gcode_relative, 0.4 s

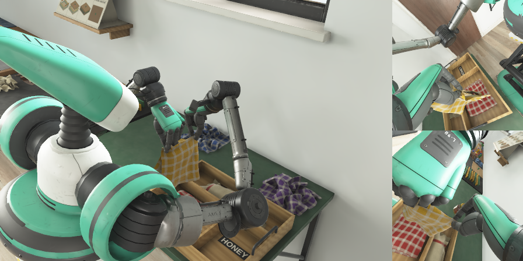R 459 28 279, 1 0 -100, 6 100 0, 0, tips 15 37 124, 17 51 125, 6 45 63, -10 43 56, -22 42 51. L 341 28 280, 0 0 -100, 0 100 0, 0, tips 7 -41 123, 17 -50 125, 7 -45 63, -10 -43 56, -22 -41 51. Base. Camera -248 -640 888, 62 58 -52, 70 -71 5

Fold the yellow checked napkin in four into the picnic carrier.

T1 G91 G1 X0.0 Y0.3 Z0.0
T2 G91 G1 X0.0 Y0.0 Z0.0 A0.0 B0.0 C0.0 S0.4
M100 (base) 0.3 -1.1 0.0
